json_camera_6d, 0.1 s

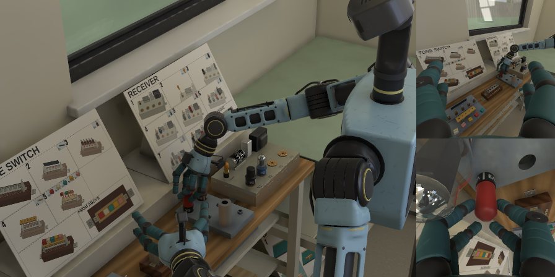R -70 156 1983, -41 88 24, 50 44 -75, 24, tips 19 -20 131, 19 21 132, -19 13 130, -19 -14 130. L -70 157 1331, -23 -44 87, 97 -12 20, 112, tips 19 66 131, 19 -66 131, -19 -66 131, -19 66 131. Base. Camera 1241, -2 -86 -52
{"right": {"position": [-0.070, 0.156, 1.983], "rotation": [0.760, 0.187, 0.622, 0.503, 0.437, -0.746], "gripper": 0.024, "thumb": [0.019, -0.020, 0.131], "index": [0.019, 0.021, 0.132], "middle": [-0.019, 0.013, 0.130], "ring": [-0.019, -0.014, 0.130]}, "left": {"position": [-0.070, 0.157, 1.331], "rotation": [-0.014, -0.892, -0.452, 0.973, -0.117, 0.200], "gripper": 0.112, "thumb": [0.019, 0.066, 0.131], "index": [0.019, -0.066, 0.131], "middle": [-0.019, -0.066, 0.131], "ring": [-0.019, 0.066, 0.131]}, "base": [0.000, 0.000, 0.000]}

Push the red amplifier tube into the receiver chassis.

{"right": {"position": [-0.071, 0.158, 1.984], "rotation": [0.761, 0.187, 0.622, 0.503, 0.437, -0.746], "gripper": 0.007, "thumb": [0.019, 0.006, 0.118], "index": [0.019, -0.016, 0.111], "middle": [-0.019, -0.015, 0.112], "ring": [-0.019, 0.015, 0.112]}, "left": {"position": [-0.071, 0.158, 1.332], "rotation": [-0.014, -0.892, -0.451, 0.973, -0.116, 0.200], "gripper": 0.112, "thumb": [0.019, 0.066, 0.131], "index": [0.019, -0.066, 0.131], "middle": [-0.019, -0.066, 0.131], "ring": [-0.019, 0.066, 0.131]}, "base": [0.000, 0.000, 0.000]}
